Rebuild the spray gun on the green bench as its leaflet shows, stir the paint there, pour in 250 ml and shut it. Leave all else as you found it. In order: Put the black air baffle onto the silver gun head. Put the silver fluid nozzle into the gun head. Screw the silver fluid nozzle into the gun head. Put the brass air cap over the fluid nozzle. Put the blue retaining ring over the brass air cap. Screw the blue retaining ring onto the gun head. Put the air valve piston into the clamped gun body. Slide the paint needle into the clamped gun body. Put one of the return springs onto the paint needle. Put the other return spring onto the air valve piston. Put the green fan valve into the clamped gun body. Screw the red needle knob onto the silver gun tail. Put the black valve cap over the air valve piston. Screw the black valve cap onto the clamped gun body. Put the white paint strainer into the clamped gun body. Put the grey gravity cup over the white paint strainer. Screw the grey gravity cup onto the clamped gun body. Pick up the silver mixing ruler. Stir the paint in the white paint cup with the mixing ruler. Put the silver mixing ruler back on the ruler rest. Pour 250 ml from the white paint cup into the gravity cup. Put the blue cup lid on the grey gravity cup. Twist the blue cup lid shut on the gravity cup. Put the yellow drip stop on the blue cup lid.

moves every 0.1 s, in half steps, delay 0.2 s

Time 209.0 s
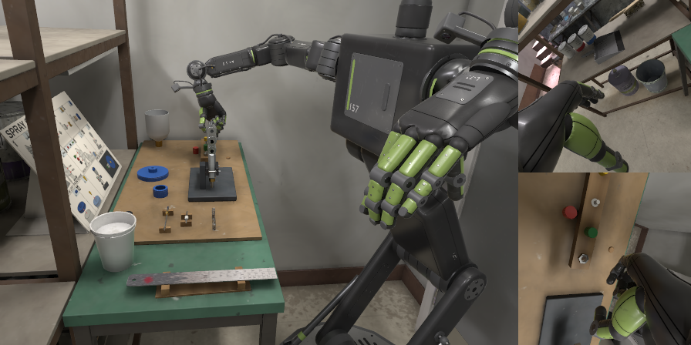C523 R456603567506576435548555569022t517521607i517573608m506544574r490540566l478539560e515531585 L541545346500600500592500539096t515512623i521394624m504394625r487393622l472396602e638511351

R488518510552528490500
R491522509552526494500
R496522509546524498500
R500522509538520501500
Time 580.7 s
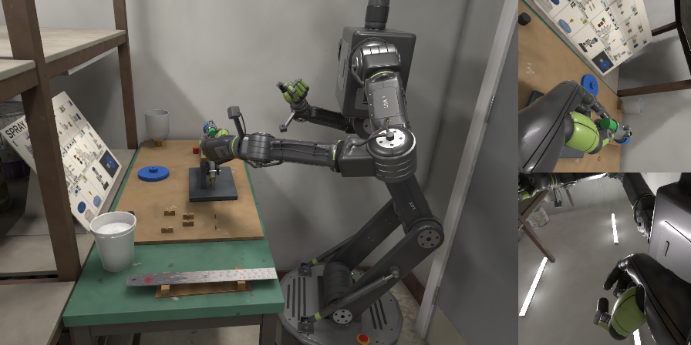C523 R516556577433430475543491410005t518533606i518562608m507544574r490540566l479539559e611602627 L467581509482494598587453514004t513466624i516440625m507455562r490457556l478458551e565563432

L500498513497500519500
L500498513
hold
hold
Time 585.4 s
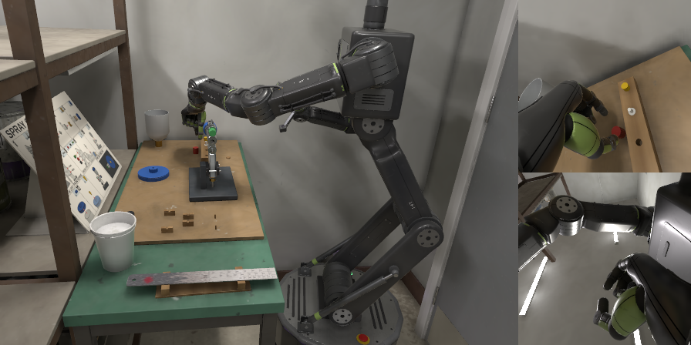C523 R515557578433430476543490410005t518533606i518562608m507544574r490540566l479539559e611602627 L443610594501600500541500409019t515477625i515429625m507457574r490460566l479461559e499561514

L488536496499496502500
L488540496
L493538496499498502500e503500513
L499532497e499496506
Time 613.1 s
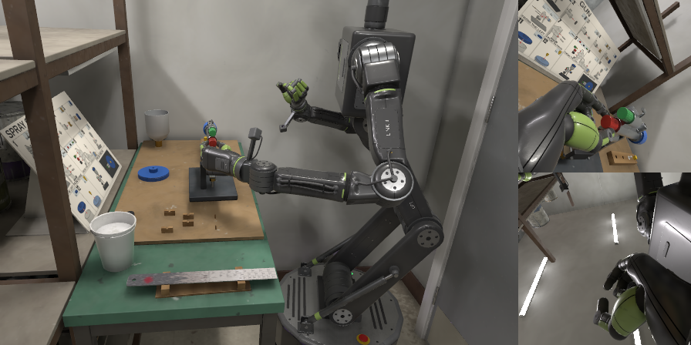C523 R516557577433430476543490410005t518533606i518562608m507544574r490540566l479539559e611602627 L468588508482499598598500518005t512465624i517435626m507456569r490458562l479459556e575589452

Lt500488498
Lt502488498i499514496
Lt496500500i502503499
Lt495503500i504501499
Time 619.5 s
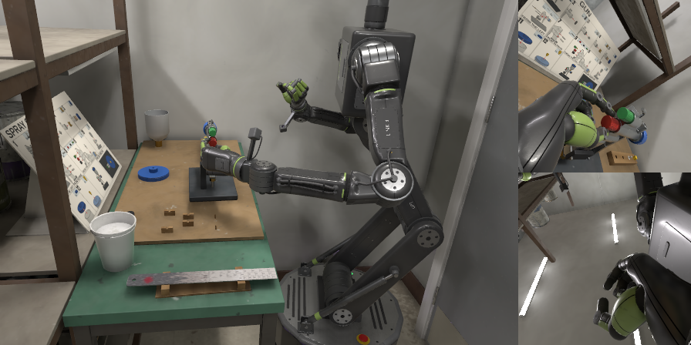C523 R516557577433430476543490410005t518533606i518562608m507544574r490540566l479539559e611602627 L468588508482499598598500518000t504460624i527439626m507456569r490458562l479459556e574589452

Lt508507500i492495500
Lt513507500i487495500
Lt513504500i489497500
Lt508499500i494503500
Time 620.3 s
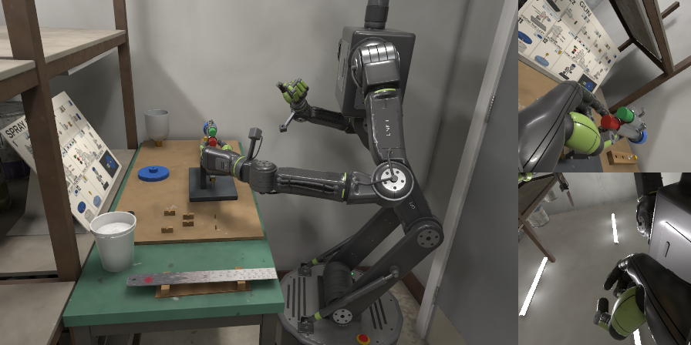C523 R516557577433430476543490410005t518533606i518562608m507544574r490540566l479539559e611602627 L468588508482499598598500518008t517468624i515434626m507456569r490458562l479459556e575589452

Lt497490497
Lt496490497i503513496
Lt496489497i504513496
Lt496488497i505514496
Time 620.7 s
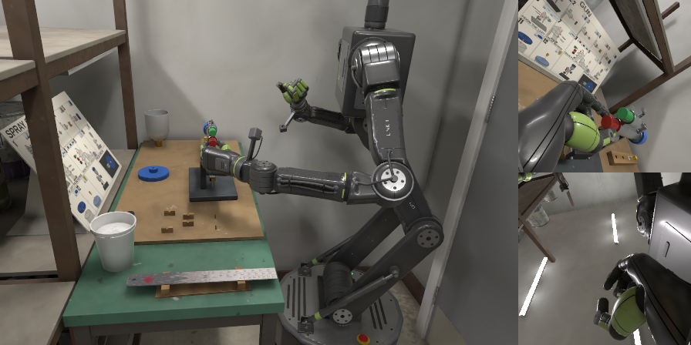C523 R516557577433430476543490410005t518533606i518562608m507544574r490540566l479539559e611602627 L468588508482499598598500518006t516466624i516435626m507456569r490458562l479459556e575589452

Lt498488497i504514496
Lt499487498i503514497
Li501515496
Lt497499500i502505499
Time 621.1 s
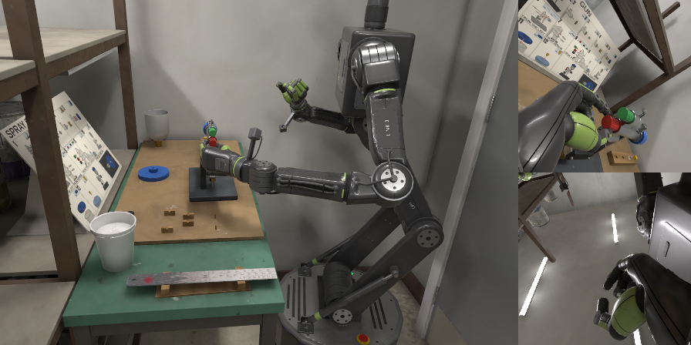C523 R516557577433430476543490410005t518533606i518562608m507544574r490540566l479539559e611602627 L468588508482499598598499518002t508463624i522436626m507456569r490458562l479459556e575589452

Lt496502500i503502499
Lt496503500i503500499
Lt499505500i501498499
Lt505507500i494495500
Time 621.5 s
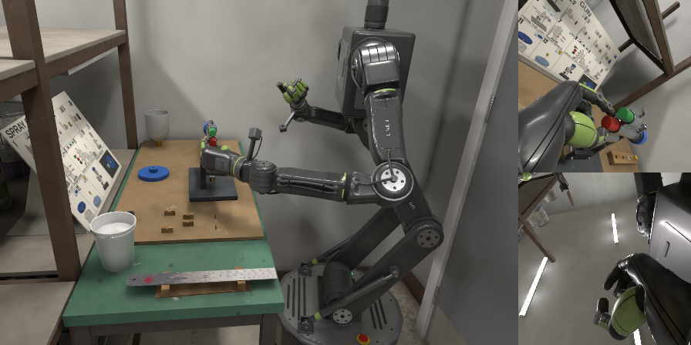C523 R516557577433430476543490410005t518533606i518562608m507544574r490540566l479539559e611602627 L468588508482499598598500518000t503462624i527438626m507456569r490458562l479459556e575589452

Lt512507500i489494500
L499500502t514505500i487496500
Lt510501500i492501500
Lt505494499i497507499
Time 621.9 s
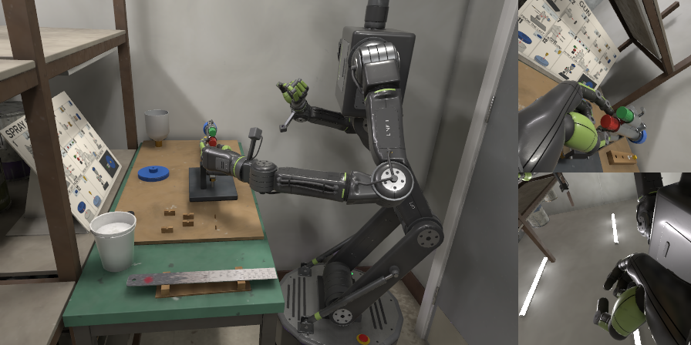C523 R516557577433430476543490410005t518533606i518562608m507544574r490540566l479539559e611602627 L468588508482499598598500518009t507468624i523433626m507456569r490458562l479459556e575589452

Lt501489498i501512498
Lt500488497i501513497
Lt498490498
Lt497490498i502512497
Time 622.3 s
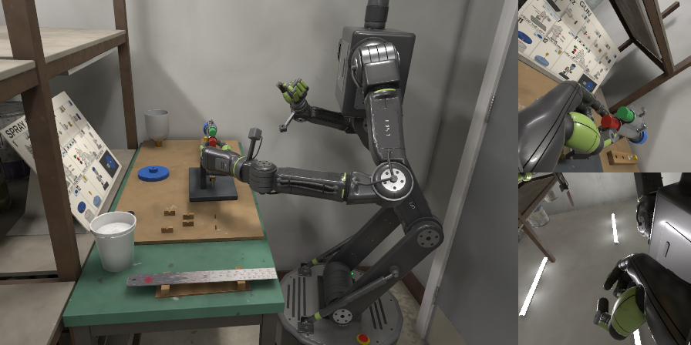C523 R516557577433430476543490410005t518533606i518562608m507544574r490540566l479539559e611602627 L468589508482499598598500518006t517466624i515435626m507456569r490458562l479459556e574589452

L501498503t496490497i503512497
Lt496489497i504513497
Lt497489497i505514496
Lt498488498i505514497
Lt499488498i504515497
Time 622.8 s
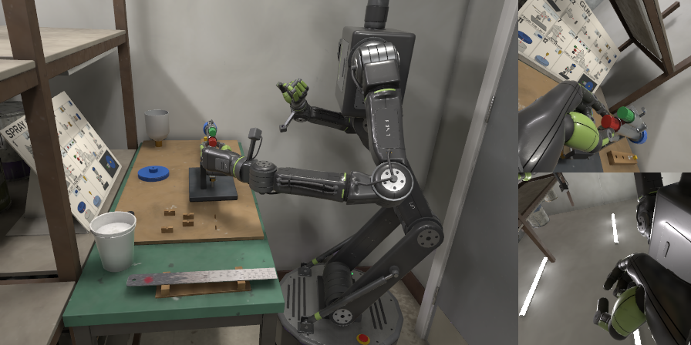C523 R516557577433430476543490410005t518533606i518562608m507544574r490540566l479539559e611602627 L468589508482499598598500518004t512465624i517435626m507456569r490458562l479459556e574589452

Lt500488498
Li500514496
Lt497501500i502503499
Lt496504500i504501499
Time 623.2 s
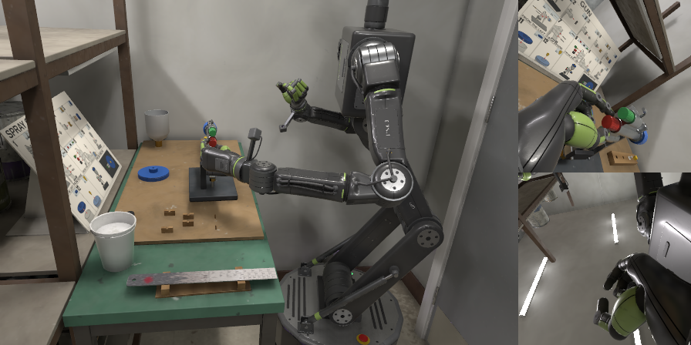C523 R516557577433430476543490410005t518533606i518562608m507544574r490540566l479539559e611602627 L468589508482499598598499518000t506461624i525438627m507456569r490458562l479459556e574589452

Lt497506501i502499499
Lt502507500i497496499
Lt509507500i490494499
Lt514506500i487495500
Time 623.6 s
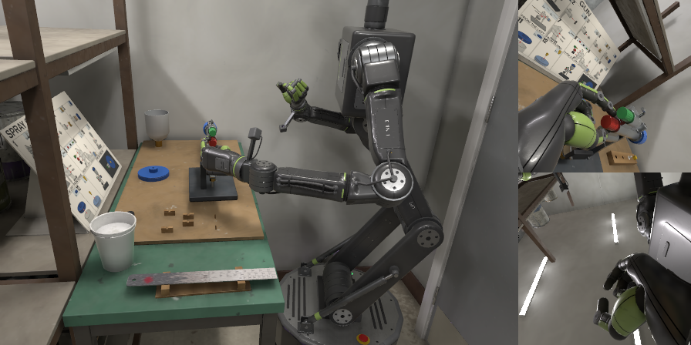C523 R516557577433430476543490410005t518533606i518562608m507544574r490540566l479539559e611602627 L468588508482499598598500518001t501463624i529438626m507456569r490458562l479459556e574589452

Lt512503500i490499500
Lt507497500i495504500
Lt502491498i499510498
Lt500487498i501513498
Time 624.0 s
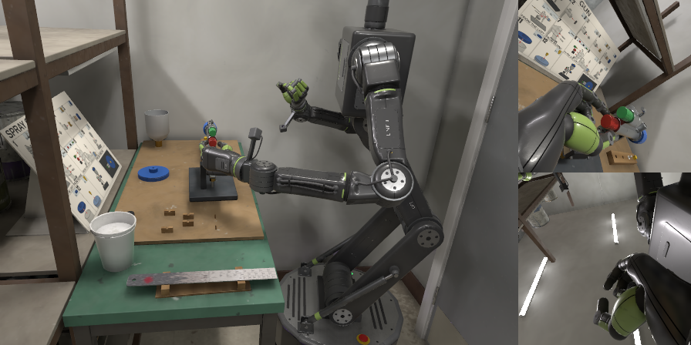C523 R516557577433430476543490410005t518533606i518562608m507544574r490540566l479539559e611602627 L468588508482499598598500518011t515470624i516432626m507456569r490458562l479459556e575589452

Lt498490498i502513498
Li502512497
Lt497490497i503512497
Lt497490497i504513496
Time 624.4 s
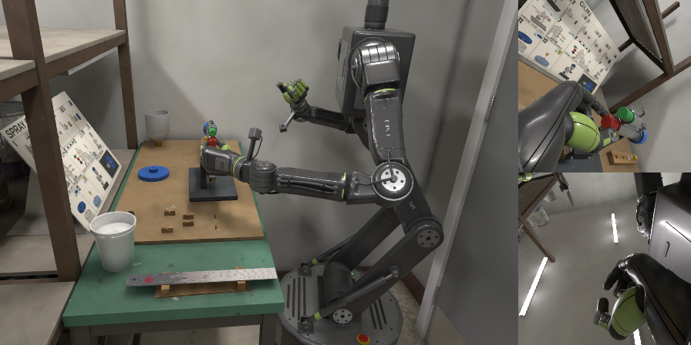C523 R516557577433430476543490410005t518533606i518562608m507544574r490540566l479539559e611602627 L468588508482499598598500518005t516466624i515435626m507456569r490458562l479459556e574589452

Lt496489497i505513496
Lt496488497i504514496
Lt497487497i503514496
Lt499487498i502515497
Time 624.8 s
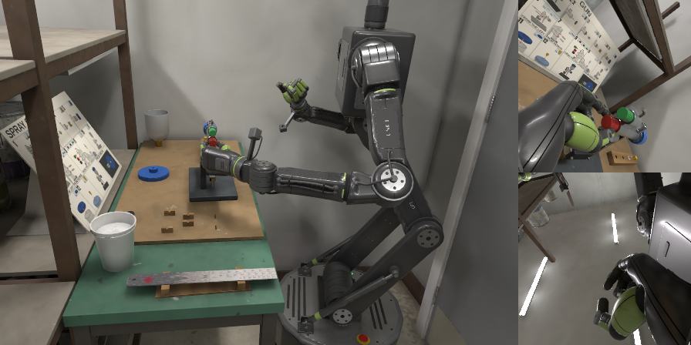C523 R516557577433430476543490410005t518533606i518562608m507544574r490540566l479539559e611602627 L468588508482499598598500518005t512465624i519435626m507456569r490458562l479459556e574589452

Li501515496
Lt497499500i502505499
Lt496503500i503501499
Lt496504500i503500499
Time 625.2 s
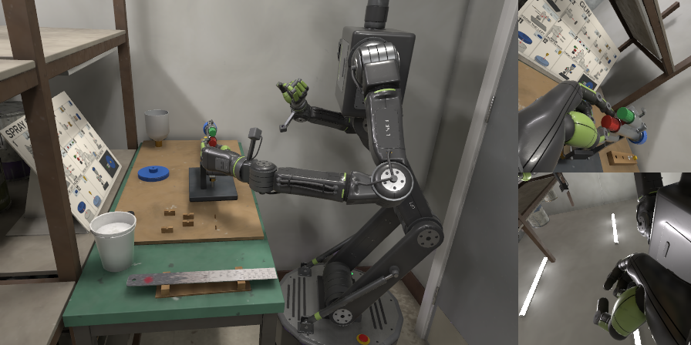C523 R516557577433430476543490410005t518533606i518562608m507544574r490540566l479539559e611602627 L468588508482499598598500518000t505461624i526438627m507456569r490458562l479459556e574589452

Lt500506500i500498499
Lt506507500i493495499
Lt512507500i487495500
L499498502t513505500i487496500
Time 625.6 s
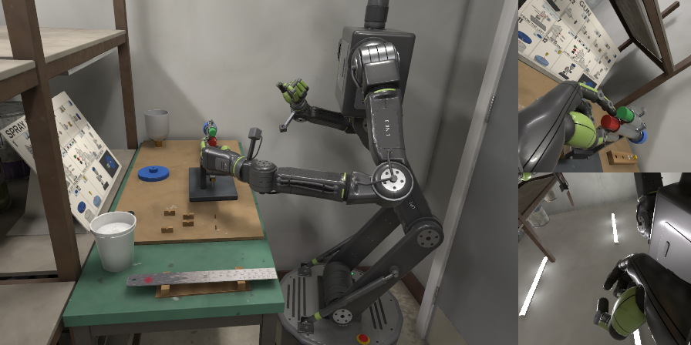C523 R516557577433430476543490410005t518533606i518562608m507544574r490540566l479539559e611602627 L468588508482499598598500518003t501464624i529437626m507456569r490458562l479459556e574589452

Lt509500500i493502500
Lt504493499i498508499
Lt501488498i501513498
Lt498489497i502513497
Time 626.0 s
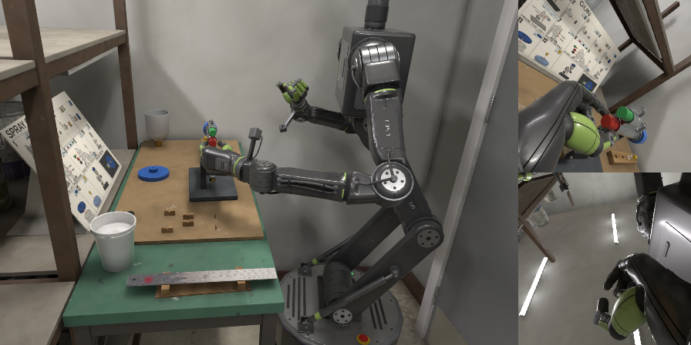C523 R516557577433430476543490410005t518533606i518562608m507544574r490540566l479539559e611602627 L468588508482499598598500518012t516471624i515432626m507456569r490458562l479459556e574589452

hold
Lt498490497i503512497
Lt497490498i503512497
Lt497489498i504513497
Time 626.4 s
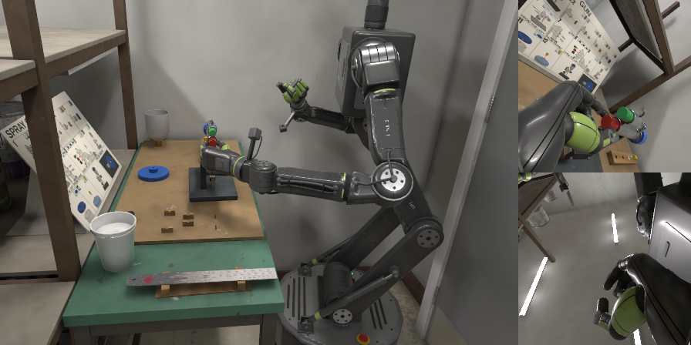C523 R516557577433430476543490410005t518533606i518562608m507544574r490540566l479539559e611602627 L468588508482499598598500518005t515466624i515435626m507456569r490458562l479459556e574589452

Lt497488498i504513497
Lt498488497i504514496
Lt499488497i503514496
Lt501488498i502515496
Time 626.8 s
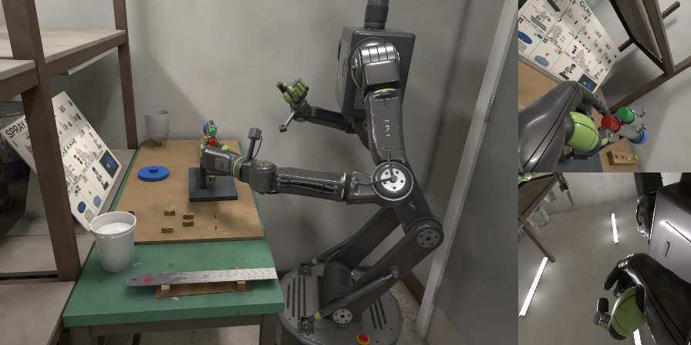C523 R516557577433430476543490410005t518533606i518562608m507544574r490540566l479539559e611602627 L468588508482499598598500518004t510464624i519436626m507456569r490458562l479459556e574589452

Lt498499500i503505499
Lt497502500i503502499
Lt496504500i503500499
Lt498504500i501499499
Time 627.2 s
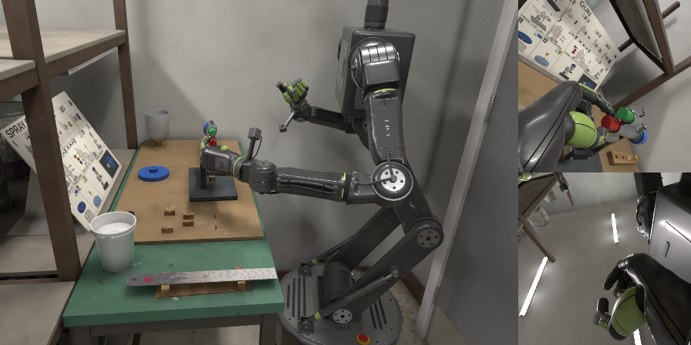C523 R516557577433430476543490410005t518533606i518562608m507544574r490540566l479539559e611602627 L468588508482499598598500518000t504460624i527439626m507456569r490458562l479459556e574589452

Lt504506500i496496500
Lt511507500i490494500
Lt514506500i487495500
Lt511502500i491500500
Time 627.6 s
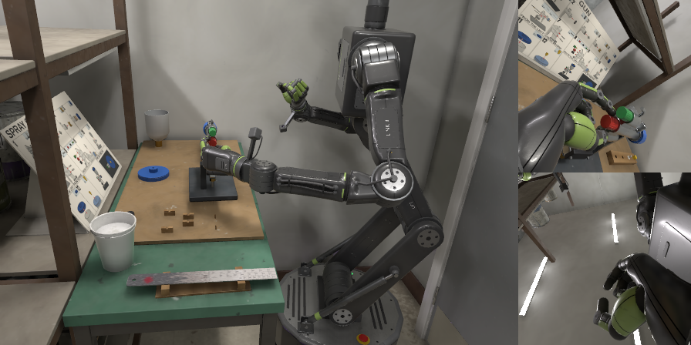C523 R516557577433430476543490410005t518533606i518562608m507544574r490540566l479539559e611602627 L468588509482499598598500518004t502465624i528436625m507456569r490458562l479459556e574589452

Lt505496499i496505499
Lt502490498i500511498
Lt500487498i501513498
Lt498490498i502513498
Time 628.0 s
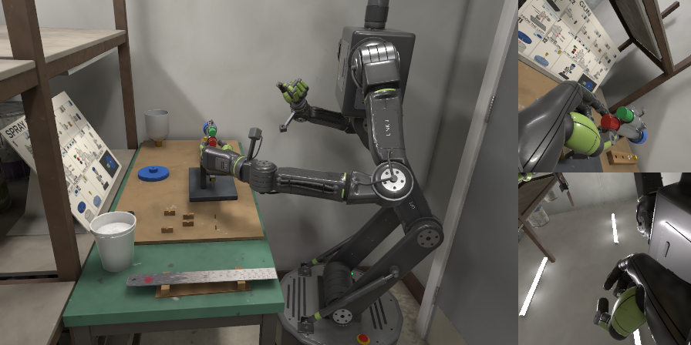C523 R516557577433430476543490410005t518533606i518562608m507544574r490540566l479539559e611602627 L468588508482499598598500518010t517469623i515433626m507456569r490458562l479459556e574589452

Lt497490498
Lt497490497i503512496
Lt497489497i504513496
Lt496489497i504513496
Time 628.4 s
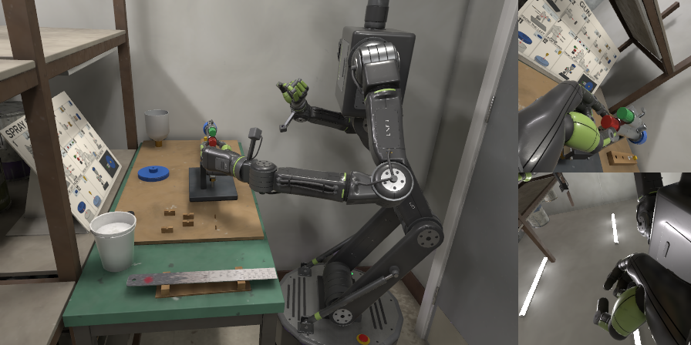C523 R516557577433430476543490410005t518533606i518562608m507544574r490540566l479539559e611602627 L468588508482499598598500518005t516466624i516435626m507456569r490458562l479459556e574589452

Lt496488497i504514496
Lt497487498
Lt499487498i502515496
hold
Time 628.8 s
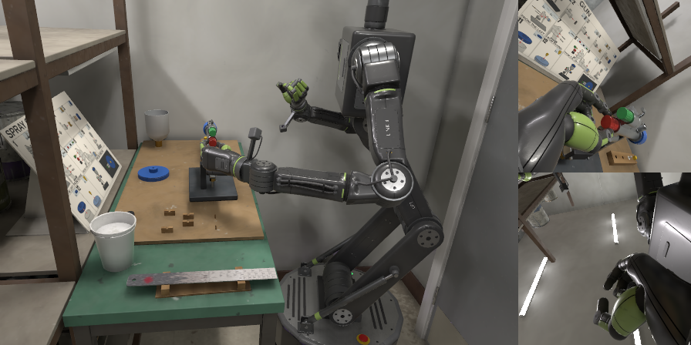C523 R516557577433430476543490410005t518533606i518562608m507544574r490540566l479539559e611602627 L468588508482499598598500518004t511465624i520435626m507456569r490458562l479459556e574589452

Lt497499500i503504500
Lt495503500i503501500
Lt496504500i502500499
Lt501506500i498497499
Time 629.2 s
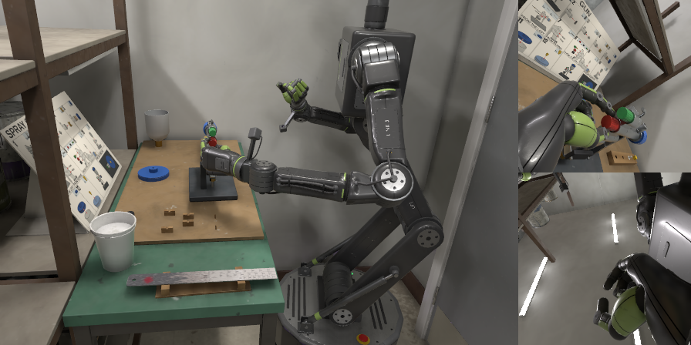C523 R516557577433430476543490410005t518533606i518562608m507544574r490540566l479539559e611602627 L468588508482499598598500518000t505461624i527438626m507456569r490458562l479459556e574589452

Lt508507500i492495499
Lt513506500i487495500
Lt513504500i489497500
Lt508499500i494503500
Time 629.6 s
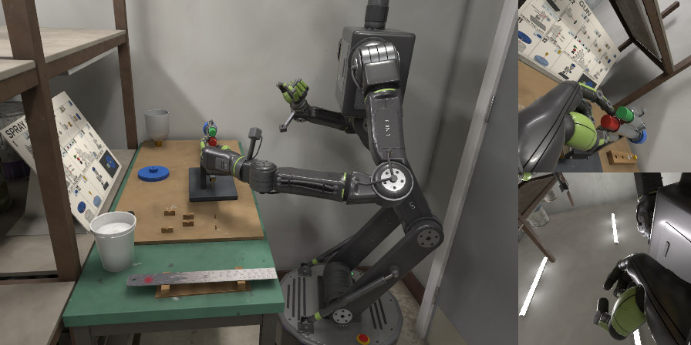C523 R516557577433430476543490410005t518533606i518562608m507544574r490540566l479539559e611602627 L468588509482499598598500518006t505467624i526435626m507456569r490458562l479459556e574589452

Lt503492499i499509499
Lt500488498i501513498
Lt498489497i502513497
Lt498490497
